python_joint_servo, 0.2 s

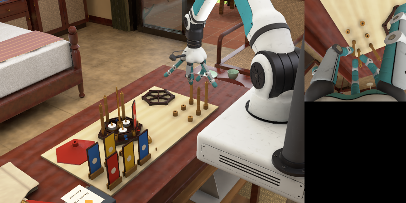R joints 37 48 87 0 46 44, 523 -363 187, 1 1 -100, 15 -99 0, 25, tips 0 -21 147, 112 -36 130, 12 16 146, -12 16 146, -111 -36 131. Torso joints 759. Base. Camera -240 844 875, 56 -68 -49, -78 -62 -4
arm.servo_j([0.651, 0.829, 1.523, -0.001, 0.798, 0.769])
arm.gripper.move(0.025)
arm.move_thumb(0.000, -0.021, 0.147)
arm.move_index(0.112, -0.036, 0.130)
arm.move_middle(0.012, 0.016, 0.146)
arm.move_ring(-0.012, 0.016, 0.146)
arm.move_little(-0.111, -0.036, 0.131)
torso.move(0.759)
base.move(0.000, 0.000, 0.000)

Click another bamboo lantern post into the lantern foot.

arm.servo_j([0.682, 0.845, 1.523, -0.016, 0.781, 0.731])
arm.move_thumb(0.000, -0.021, 0.146)
arm.move_index(0.113, -0.037, 0.129)
arm.move_middle(0.013, 0.016, 0.146)
arm.move_little(-0.113, -0.036, 0.129)
